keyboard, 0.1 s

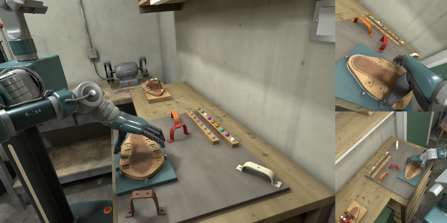R -120 358 532, 4 100 1, 98 -4 21, 96, tips 15 -24 116, 21 117 117, 4 118 118, -12 118 115, -28 116 93. Base. Camera 415, -3 41 91, 100 8 0

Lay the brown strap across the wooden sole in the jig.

> d2 r6 s17 e1 j1 index 0 -1 0 middle 0 -2 0 ring 0 1 -1 little 0 -2 2
